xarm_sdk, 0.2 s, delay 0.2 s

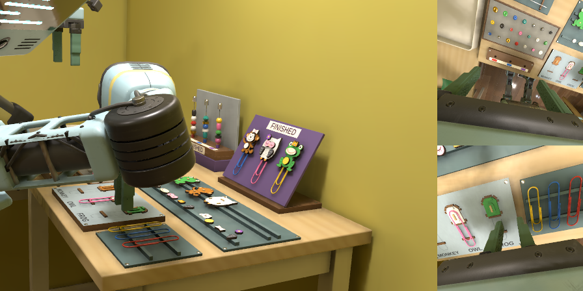R 384 -228 33, 1 1 -100, -10 -99 -1, 27. L 426 193 264, 0 0 -100, 0 -100 0, 110. Base. Camera -38 -1115 346, 57 80 -20, 82 -57 5
right.set_servo_cartesian([383.8, -228.3, 33.2, -179.4, -0.5, -5.9])
right.set_gripper_position(209)
left.set_servo_cartesian([425.5, 192.7, 263.8, 179.9, 0.0, 0.1])
left.set_gripper_position(850)
base.move(0.0, 0.0, 0.0)

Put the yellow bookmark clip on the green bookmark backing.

right.set_servo_cartesian([380.9, -279.3, 25.7, -179.6, -0.4, -5.9])
left.set_servo_cartesian([425.4, 192.6, 263.9, 180.0, 0.0, 0.1])
base.move(0.1, 0.1, 0.0)
